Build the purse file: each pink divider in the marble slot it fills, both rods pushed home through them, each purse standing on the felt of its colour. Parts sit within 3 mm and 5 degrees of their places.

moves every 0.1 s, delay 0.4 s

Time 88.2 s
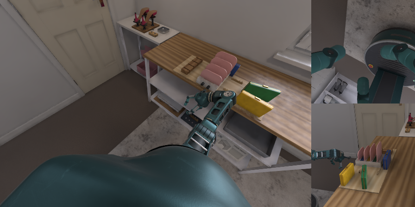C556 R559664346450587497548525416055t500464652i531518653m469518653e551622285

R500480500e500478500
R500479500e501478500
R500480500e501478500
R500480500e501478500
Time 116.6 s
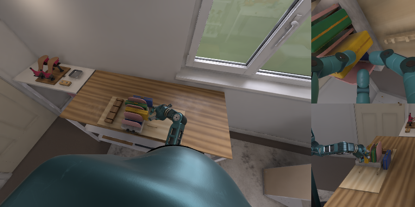C556 R496679339438577516516532407017t500483652i514508651m486508652e512649252

Rt500501500i498499500m502499500
Rt500497502i504502503m496502503
hold
Rt500499501
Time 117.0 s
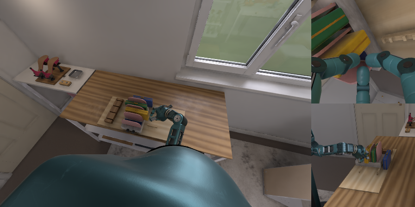C556 R496679338438577516516532407004t500489650i509505649m492505649e512650251

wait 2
R497502502
R493502504
R490502504
R488501503
R486501503
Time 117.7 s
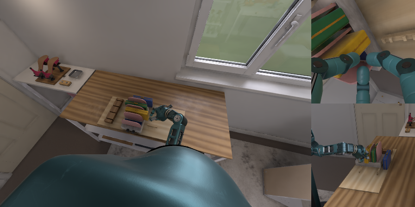C556 R496679338438577516516532407012t500486652i512507652m488507652e512650251

R486501504
R489501503
R493501502
R496501501t500499501
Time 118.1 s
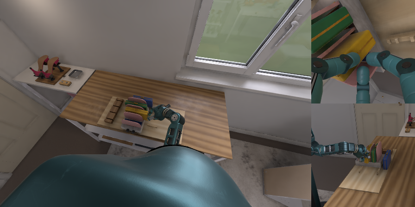C556 R492680339438577515516532407011t500486652i512507652m488507652e511650251

hold
Rt500499501
hold
R501501500
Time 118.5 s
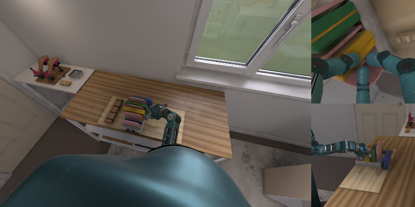C556 R488680341438577515516532407011t500486652i512507652m488507652e511650252

R506500499t500500499
R511499497t500498499i502501500m497502500
R511499498t500492499i507504500m493504500
R509500502t500487500i512507500m488507500
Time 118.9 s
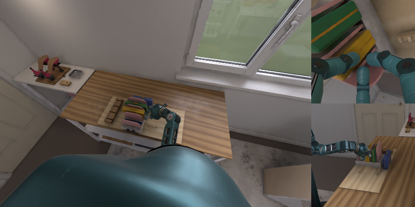C556 R488680341438577516516532407012t500485653i512507652m488507652e511650252

R509501514t500484500i515509500m485508500
R509502525501499500500t500486500i513508500m487508500
R511503538504499499500t500491500
R513503546506499499500
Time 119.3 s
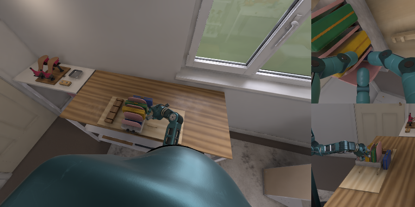C556 R492679340438577516516532407026t500478652i518510652m482510652e511649252

R514502550505499499500
R515501548504499499500
R513501542504499499500
R510501534503500499500
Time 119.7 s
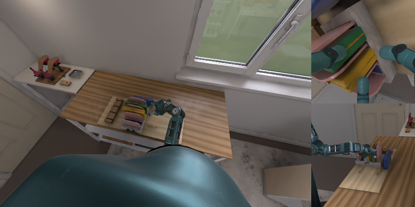C556 R496679355438576518518536409055t500464652i531518652m469518652e516646265

R507501523
R504501514
R502502506
hold
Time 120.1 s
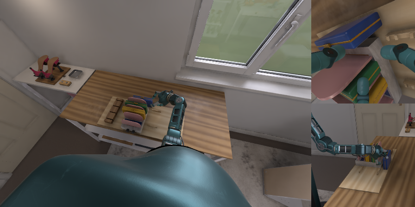C556 R502679372438576521520541411056t500464652i531518652m469518652e521638282

hold
hold
hold
hold
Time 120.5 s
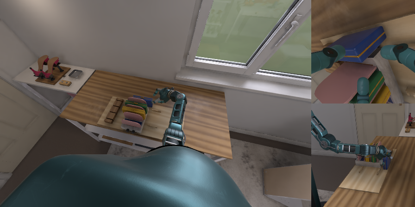C556 R503679376439576521520541411056t500464652i531518652m469518652e522635286

R500502501
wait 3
R498505501
R494509502
R490514503500501500500
R488516504
R488517504
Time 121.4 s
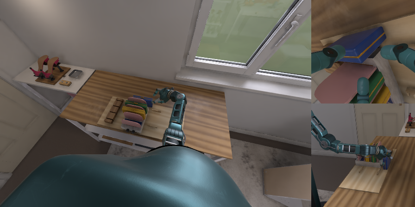C556 R503680377439576521519541411056t500464652i531518652m469518652e522635286

R489515504500501500500t500502500i499499500m502499500
R492512503t500508500i494496500m507496500
R495508502t500512500i491495500m510494500
R498505501t500512500i491495500m510494500
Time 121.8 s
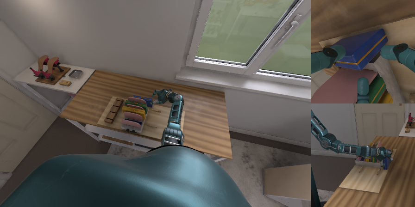C556 R499685378439576522519541411056t500464652i531518652m469518652e520634288

R499503501t500510500i490494500m509495500
Rt500503498i496498498m505497497
Rt500510495i489494494m515492492
Rt500517491i483490489m523487486
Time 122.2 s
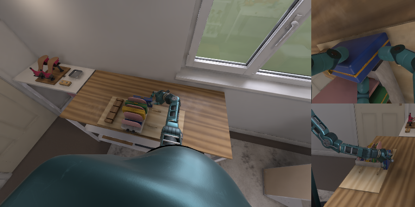C556 R495689379439576522518541410039t500473652i525514652m476514652e519634289

hold
Rt500514494i490494495m518490491
Rt500510495i497498498m514492493
R500501500501500500500i497498499
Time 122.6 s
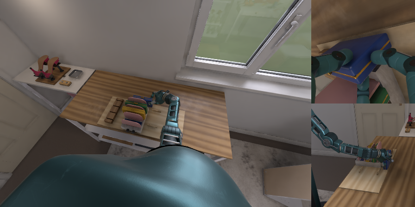C556 R495689379439576522518541410029t500476652i516509649m479512652e519634289

hold
Ri497498499
R501500501
R501495501
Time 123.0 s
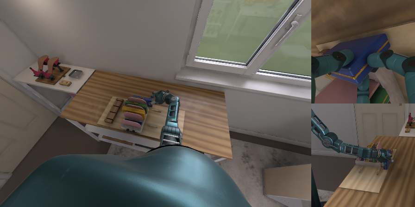C556 R495689379439576522518540410026t500476651i514508648m479512651e519634289

R501489500
R501487500m513491493
R503487499m513491493
R512487497500500501500t500513495i495497498m515489492
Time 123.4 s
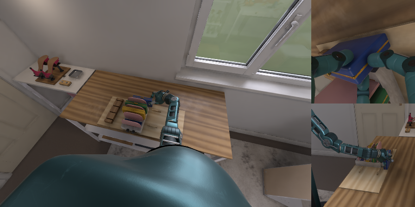C556 R495689379440576523518541411026t500476651i514508648m479512651e519634288

R523487494t500515493i493495496m518488490
R535486489t500517492i491494495m520486488
R543485485499500501500m520486488
R546485480m520486488
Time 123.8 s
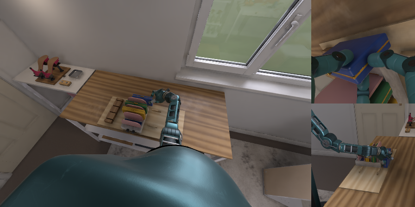C556 R496683378440577523518541411026t500476651i514508648m479512651e520635286

R546486477499500501500m519486488
R543490471m519486488
R539493466499500501500m519486488
R530497459m519486488
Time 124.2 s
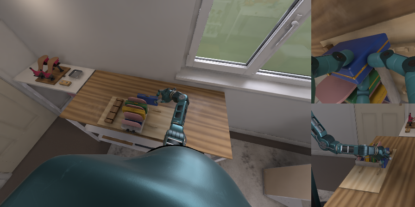C556 R509678374440576522518540410025t500477651i514508648m480512651e524636284

R521499454499500501500m519485488
R508502450i491494496m519485488
R497504449i491494496m519485488
R486505450499499500500i491494496m519485488
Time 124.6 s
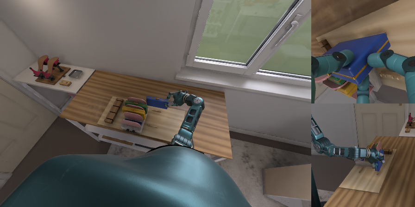C556 R529673360439576522517539410025t500477651i514508648m480512651e531639274

R481504453i492494495m519485488
R481503460i492494495m519485488
R484502467m519485488
R489502478m519484488
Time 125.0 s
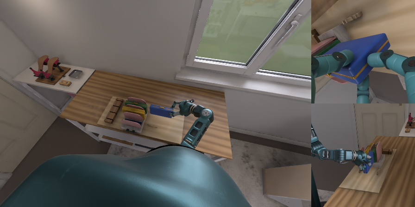C556 R531673339439576522517539409025t500477651i514508648m480512651e525646259

R494502487i492494496m519484488
R497501495500500501500m519484488
Rm519484488
Rm518484488
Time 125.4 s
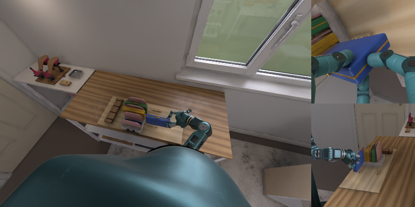C556 R524674323440577521517538409025t500477651i514508648m480512651e516650248

Ri492494496m519484488
R499501500i492495496m519484488
R494503501500500500500i492495496m519484488
R487504502501500499500m519484488
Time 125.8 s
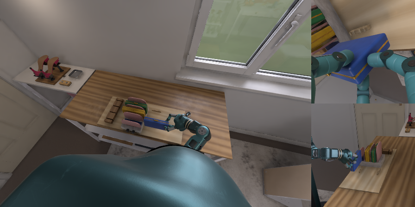C556 R522674321439577521517538409025t500477651i514508648m480512651e515650247

R476503505i493495496m519484488
R467502508i493495497m519483488
R463502509t499517492i493495497m519483488
R462502509t499517492i493495497m519483488
R462501509t499517492m518483488
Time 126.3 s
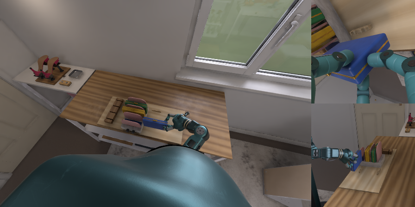C556 R519675322440577521518539409025t500477651i514508648m480512651e512650245

R463501509i493495496m519483487
R467501508i493495496m519483487
R472501506i493495496m519483487
R479502504t499517492i494495497m519483488
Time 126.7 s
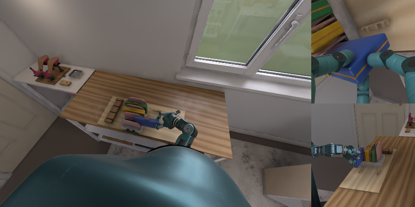C556 R503676326441578521518538409025t500477651i514508648m480512651e509650241

R485502504t499517492i494495497m519483488
R490504503t499517492i494495497m519483487
R493506502500500500500t499513494i495496498m515488491
R496505501t500504498i498499499m505495497
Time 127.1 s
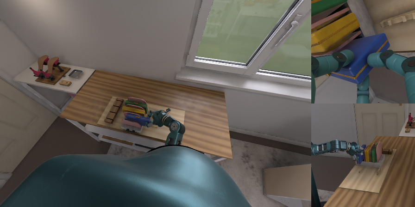C556 R491676329441578521518538409025t500477651i514508648m480512651e508651239

Rt500499500i501500500m499500500
Rt500499500
Rt500499500i502501500m499501500
Rt500499500i503502501m499501500
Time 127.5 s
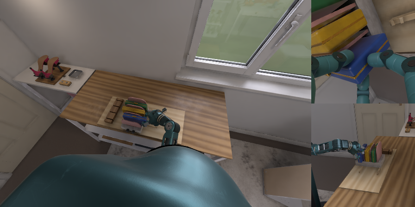C556 R486678330441578521518538409025t500477651i514508648m480512651e507651239

Rt500497500i504502501m497502500
Rt500497499
Ri502501500
Rt500498500i506503501
R501501499t500498501i507504502m499501500
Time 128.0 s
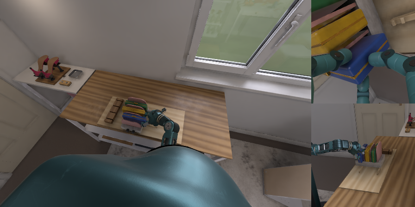C556 R485678330441578521518538409033t500473652i516509649m476514652e507651239

R507501498i507504503m499501501
R513501497t500500501i503502503m501499501
R515501497t500501500i500500501m502499500
R513502497t500507498i491495497m509495497
R509502497499500500500t500504500i497498500m504498500
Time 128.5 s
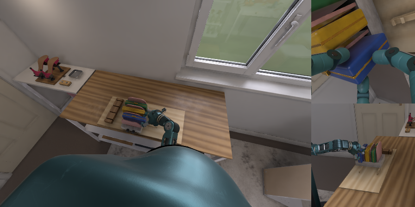C556 R486678330441578521518538409042t500469652i523513650m474515652e507651239

R504503496498500501500t500507501i494496501m506496501
R502503496497500501500t500509502i495497502m506496502
R502504496497500501500t500506501i497498501m503498501
R502504497497500501500t500505500i496498500m504498500
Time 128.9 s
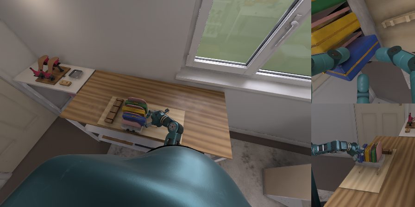C556 R491678329441578521518539409034t500473651i521512651m478513651e507651239

R501504497497500502500t500506497i491495496m509495496
R501503496497500502500t500502500i498499500m502499500
R502503496
R501503498499500501500
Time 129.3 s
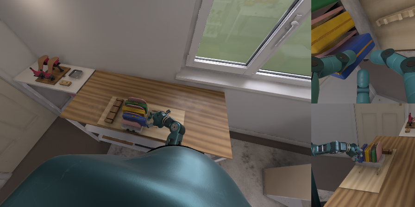C556 R492679327440577519517536408022t500481653i517510653m483510653e508651239

R500502499m499501500
hold
Rt500501500i499500500m501499500
Rt500504498i495497498m505497498
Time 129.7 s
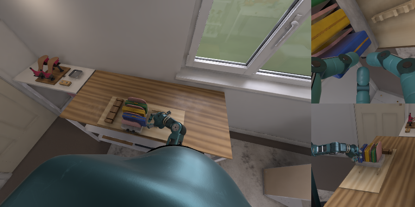C556 R493680325438577516516533407016t500484653i514508652m486508653e508651239

Rt500502500i498499500m502499500
Rt500503499i496498498m503498498
Rt500506497i493496496m507496496
Rt500500501i501501501m499500501
Rt500498501i503502502
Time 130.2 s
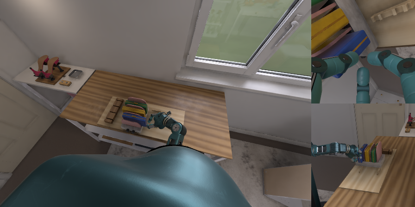C556 R493680325437576516516532407011t500486652i512507652m488507652e508651239

Rt500494502i507504503m494504503
R497502502i504502501
R494502504500500499500
R491502504
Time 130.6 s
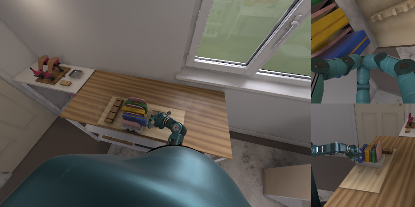C556 R493680325437576516516532407006t500488652i509505651m491505651e508651239

R489501503500500500500
R487501503
R486501503
R489501503t500499500
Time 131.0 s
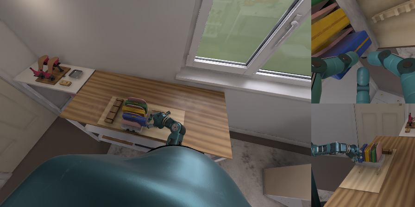C556 R491680326438577515517532407016t500483653i514508653m486508653e508651239

R492501502
hold
hold
hold
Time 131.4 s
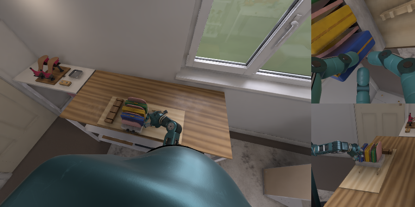C556 R486680328438577515517532407016t500484652i514508653m486508653e507651239

R507500498
R514497497t500497501i503501500m498501500
R522491495t500492500i507504500m493504500
R528484494t500487500i512507500m488507500
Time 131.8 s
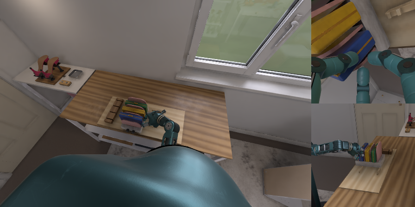C556 R485680328438577515516532407017t500483652i514508653m486508653e508651239

R531473493t500484500i515508500m485509500
R531464493t500486500i513508500m487508500
R527464494
R521470495
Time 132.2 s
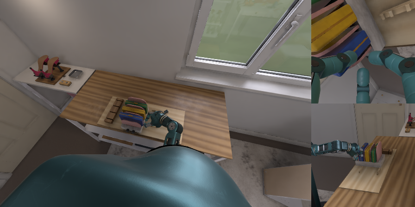C556 R490678327438577516516532407022t500480653i517510653m484510653e508651240

R514479496
R508487498
R503494499
R501499500
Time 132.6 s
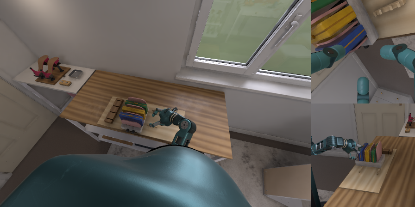C556 R503663324438576516516533407059t500462653i532519653m468519653e512650246

hold
hold
hold
hold
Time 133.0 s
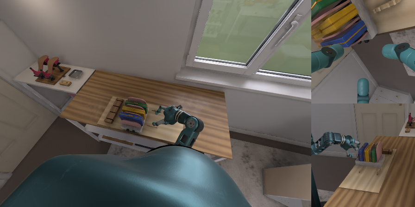C556 R506657323438577516516532407060t500461653i533519653m467519653e513650248

hold
hold
hold
hold
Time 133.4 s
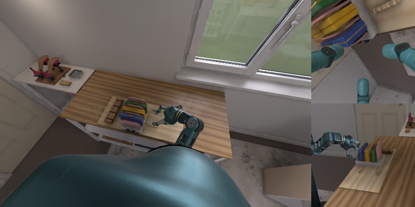C556 R506657323438577516516532407060t500461653i533519653m467519653e513650248

hold
hold
hold
hold
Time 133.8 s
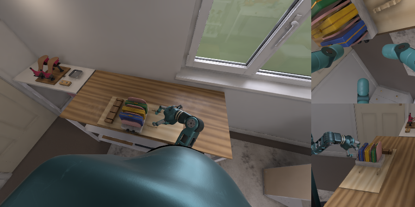C556 R506657323438577516516532407060t500461653i533519653m467519653e513650248

done
